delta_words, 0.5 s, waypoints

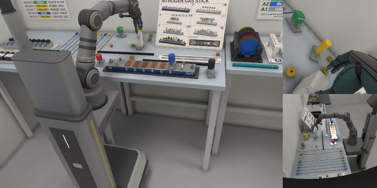R -69 534 1341, 0 100 0, 28 0 96, 52, tips 13 7 105, 17 71 105, 3 72 105. Base. Camera 1509, -6 62 79, 100 9 0

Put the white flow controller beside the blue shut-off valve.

R right 1 down 28 tipaway 0 open 1t500499500i500501500m500501500 B500500500
